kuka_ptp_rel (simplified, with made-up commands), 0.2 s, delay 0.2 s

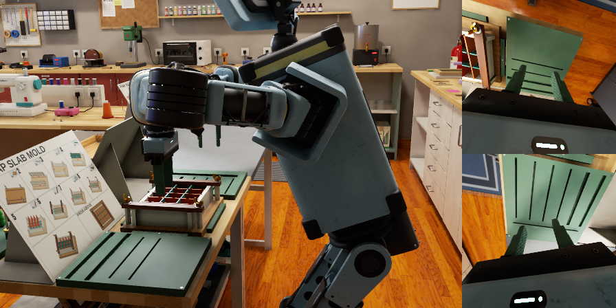R joints 95 71 -73 128 -94 94 -55, 379 -318 141, 1 0 -100, 93 38 0, 50. L joints 139 62 -114 136 -81 82 -109, 347 256 183, -1 0 -100, 0 100 0, 50. Torso joints 445. Base. Camera -27 1306 555, 19 -95 -26, -98 -19 -2

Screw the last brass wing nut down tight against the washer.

END
